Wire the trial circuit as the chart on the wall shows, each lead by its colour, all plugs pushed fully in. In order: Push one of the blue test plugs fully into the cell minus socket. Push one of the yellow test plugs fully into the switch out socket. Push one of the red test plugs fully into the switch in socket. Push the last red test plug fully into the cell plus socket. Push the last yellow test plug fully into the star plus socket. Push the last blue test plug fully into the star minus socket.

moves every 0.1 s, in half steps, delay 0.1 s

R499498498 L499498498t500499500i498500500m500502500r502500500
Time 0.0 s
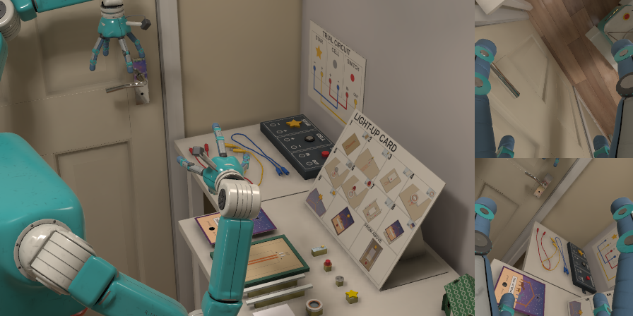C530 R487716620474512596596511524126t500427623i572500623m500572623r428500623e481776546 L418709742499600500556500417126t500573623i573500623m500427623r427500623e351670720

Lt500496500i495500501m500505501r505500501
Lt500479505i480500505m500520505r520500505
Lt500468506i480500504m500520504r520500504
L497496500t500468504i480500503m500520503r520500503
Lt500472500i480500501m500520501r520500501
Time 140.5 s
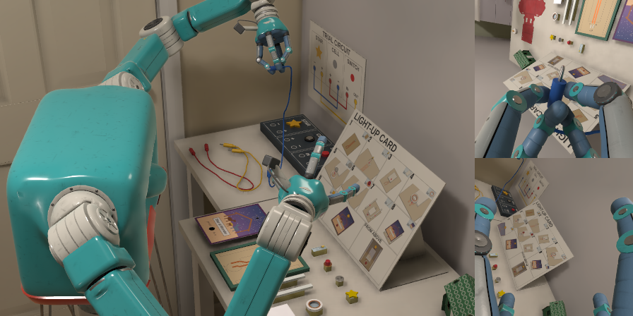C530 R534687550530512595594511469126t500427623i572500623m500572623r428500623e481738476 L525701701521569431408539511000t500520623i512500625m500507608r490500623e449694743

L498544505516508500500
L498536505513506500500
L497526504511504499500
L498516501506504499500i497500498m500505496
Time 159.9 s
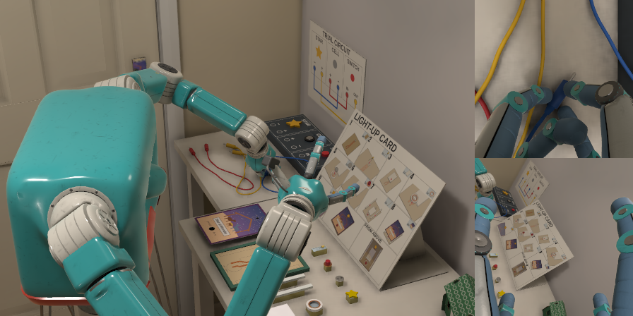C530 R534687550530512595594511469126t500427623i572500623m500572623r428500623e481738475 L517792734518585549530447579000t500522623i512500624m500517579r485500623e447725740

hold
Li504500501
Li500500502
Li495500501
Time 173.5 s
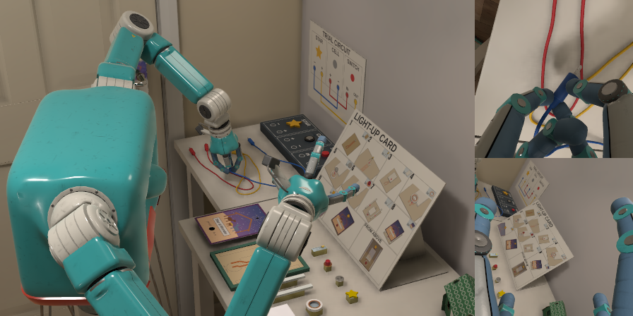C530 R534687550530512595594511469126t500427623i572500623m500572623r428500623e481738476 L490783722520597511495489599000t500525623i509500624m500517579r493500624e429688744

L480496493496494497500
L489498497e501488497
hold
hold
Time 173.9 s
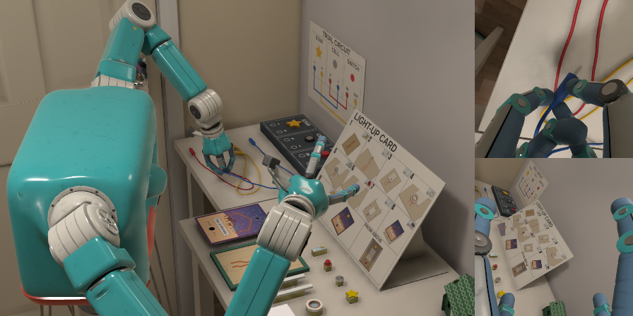C530 R534687550530512595594511469126t500427623i572500623m500572623r428500623e481738476 L488782721520597510492491599000t500525623i509500624m500517579r493500624e429683743

hold
hold
L502496504499496498500
L507494508497492495500
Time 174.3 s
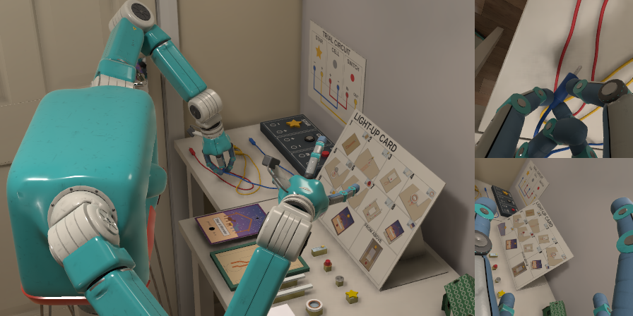C530 R534687550530512595594511469126t500427623i572500623m500572623r428500623e481738476 L488782721521597510491491599000t500525623i509500624m500517579r493500624e430683743

L513490516494486489500
L519488522492482486500
L523486526491476484500
L525484530489472483500
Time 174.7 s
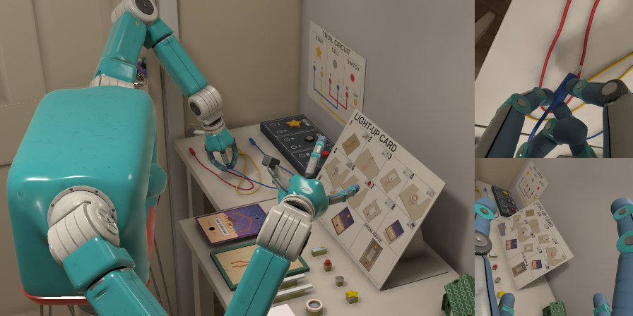C530 R534687550530512595594511469126t500427623i572500623m500572623r428500623e481738476 L492781725528596508478498598000t500525623i509500624m500517579r493500624e433675741

L528482530488470482500
L527484529487472480500
L528484530489472479500
L528484530489470479500
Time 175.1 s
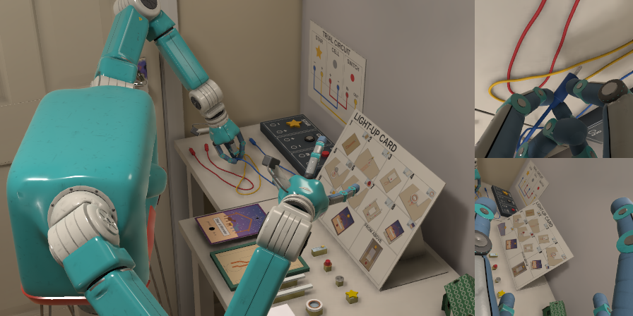C530 R534687550530512595594511469126t500427623i572500623m500572623r428500623e481738476 L498777732540592506459512590000t500525623i509500624m500517579r493500624e434671739

L528484530488470482500
L527486529488472482500
L528486530487472480500
L528486530487470480500
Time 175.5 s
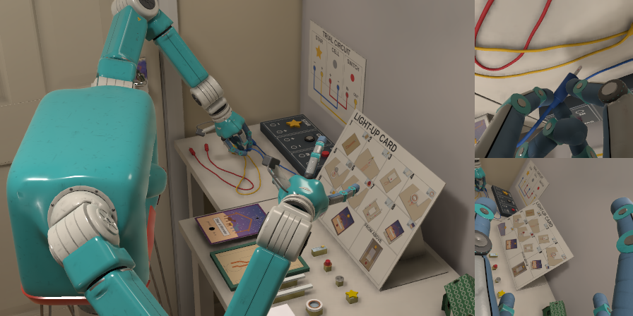C530 R534687550530512595594511469126t500427623i572500623m500572623r428500623e481738476 L505774738551586508443527578000t500525623i509500624m500517579r493500624e432672739

L530484529488470482500
L529484528490470481500
L528486526490470481500
L529486528487470480500
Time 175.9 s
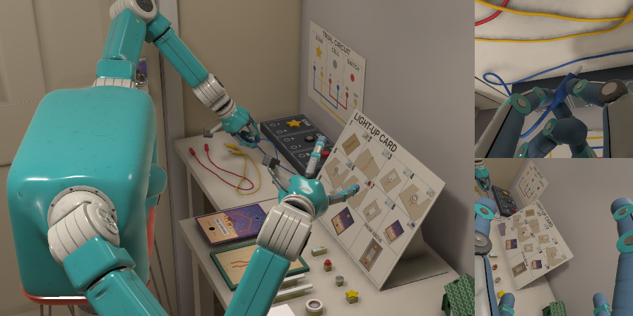C530 R534687550530512595594511469126t500427623i572500623m500572623r428500623e481738476 L511772744560579513433541561000t500525623i509500624m500517579r493500624e431675741

L528488526487470480500
L528488521487470480500
L528490519487472480500
L528492519487472480500
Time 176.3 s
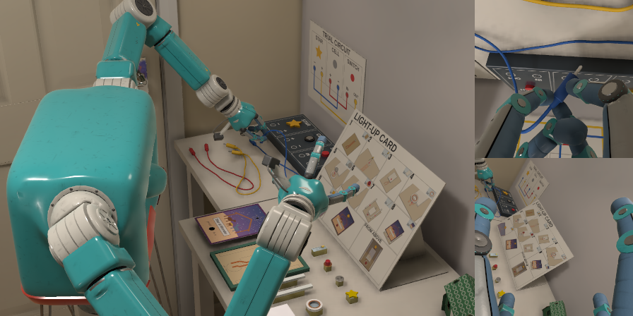C530 R534687550530512595594511469126t500427623i572500623m500572623r428500623e481738476 L517770750568571519429557541000t500525623i509500624m500517579r493500624e431679742

L528494519488470482500
L528494519488470482500
L527494517488470482500
L527492517490472481500
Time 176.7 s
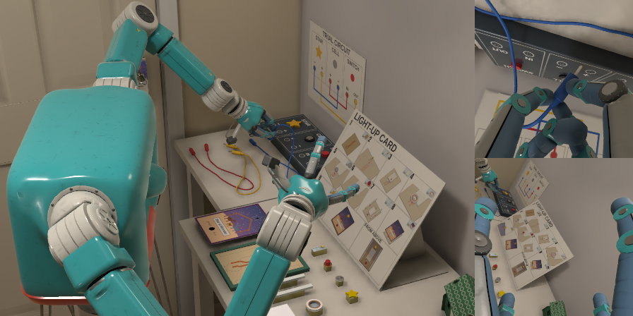C530 R534687550530512595594511469126t500427623i572500623m500572623r428500623e481738476 L524768754572564528431569520000t500525623i509500624m500517579r493500624e432686744

L527492517488472482500
L527494517487470480500
L527496517488470482500
L528500514488472482500
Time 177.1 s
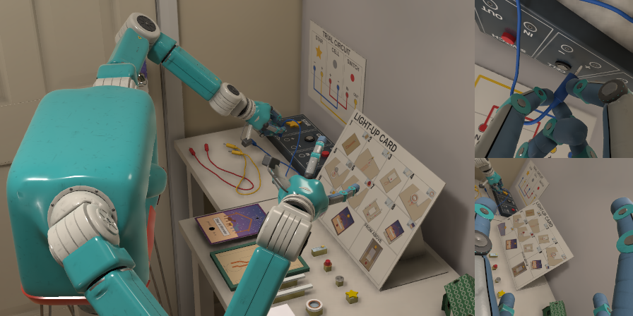C530 R534687550530512595594511469126t500427623i572500623m500572623r428500623e481738476 L530768758573556538439579499000t500525623i509500624m500517579r493500624e433695745

L527504513488472482500
L523510508490472481500
L519514506490474482500
L516516505490478485500
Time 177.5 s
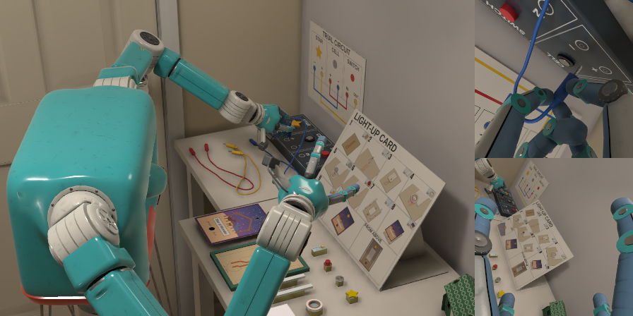C530 R534687550530512595594511469126t500427623i572500623m500572623r428500623e481738476 L535770760571550549453586481000t500525623i509500624m500517579r493500624e435707745

L513510502493484488500e513532495
L507506501496490493500e512520496
hold
hold
